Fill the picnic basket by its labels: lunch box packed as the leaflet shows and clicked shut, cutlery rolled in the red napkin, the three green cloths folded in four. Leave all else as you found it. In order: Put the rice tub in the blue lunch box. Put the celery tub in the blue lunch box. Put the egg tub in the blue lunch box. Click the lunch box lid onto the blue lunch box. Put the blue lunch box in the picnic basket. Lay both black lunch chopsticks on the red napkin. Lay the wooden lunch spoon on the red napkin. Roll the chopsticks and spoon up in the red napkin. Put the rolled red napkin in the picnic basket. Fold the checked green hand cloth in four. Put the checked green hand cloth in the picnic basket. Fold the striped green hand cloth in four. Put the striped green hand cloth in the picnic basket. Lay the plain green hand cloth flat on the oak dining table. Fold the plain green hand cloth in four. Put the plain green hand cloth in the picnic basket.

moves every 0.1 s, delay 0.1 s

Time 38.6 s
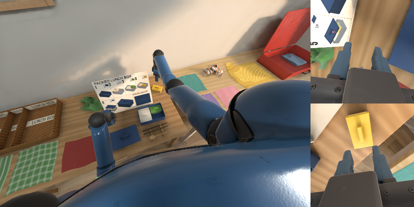C559 R507670418500600500529500596037e528607341 L429668325492589546534546418040e447652229

hold
hold
hold
R500504500e500505500 L500504500e500505500
R500511499e500512500 L500511499e500512500
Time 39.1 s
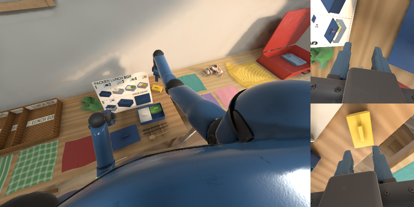C559 R507670418500600500529500596037e528607341 L429668325491589546534546418040e447653229

R500519499e500518500 L500519499e500518499
R500524500e500520500 L500524500e500520498
R500525501e500520500 L500525500e500521498
R500522501e500520500 L500523500e500521499
R500520500e500521500 L500520500e500521500
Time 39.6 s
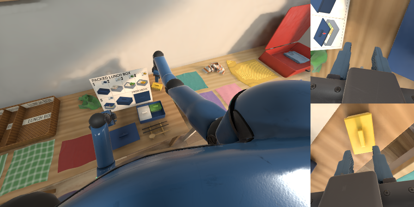C558 R507672418500600500529500596037e528608341 L429669325491589546534546418040e447654228

R500518499e500521500 L500519499e500520501
R500515499e500521499 L500515499e500520502
R500508500e500515500 L500508500e499515503
hold
hold
